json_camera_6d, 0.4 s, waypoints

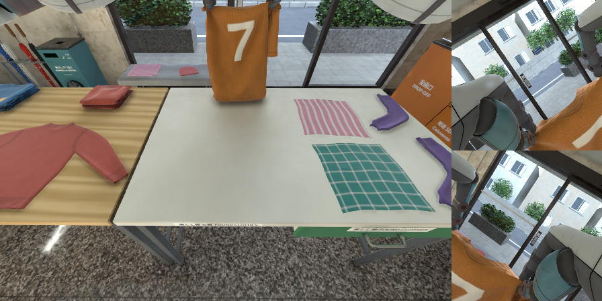R 146 -474 545, -11 21 97, -18 -97 19, 0, tips 20 46 153, 27 64 154, 7 62 154. L -49 -474 546, 10 22 97, -19 96 -20, 0, tips 21 -45 153, 30 -61 154, 5 -60 154. Base. Head 0 48. Camera 1275, 0 -67 -74
{"right": {"position": [0.146, -0.474, 0.545], "rotation": [-0.979, 0.149, -0.142, -0.175, -0.966, 0.191], "gripper": 0.000, "thumb": [0.020, 0.046, 0.153], "index": [0.027, 0.064, 0.154], "middle": [0.007, 0.062, 0.154]}, "left": {"position": [-0.049, -0.474, 0.546], "rotation": [0.977, 0.159, -0.140, -0.185, 0.962, -0.202], "gripper": 0.000, "thumb": [0.021, -0.045, 0.153], "index": [0.030, -0.061, 0.154], "middle": [0.005, -0.060, 0.154]}, "base": [0.000, 0.000, 0.000], "head": [0.003, 0.838]}

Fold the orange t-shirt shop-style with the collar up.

{"right": {"position": [0.146, -0.450, 0.533], "rotation": [-0.979, 0.150, -0.141, -0.178, -0.960, 0.217], "gripper": 0.000, "thumb": [0.025, 0.077, 0.139], "index": [0.029, 0.043, 0.145], "middle": [0.007, 0.052, 0.149]}, "left": {"position": [-0.049, -0.451, 0.534], "rotation": [0.977, 0.160, -0.138, -0.188, 0.955, -0.229], "gripper": 0.000, "thumb": [0.025, -0.078, 0.139], "index": [0.028, -0.039, 0.144], "middle": [0.007, -0.050, 0.149]}, "base": [0.000, 0.000, 0.000], "head": [0.003, 0.838]}
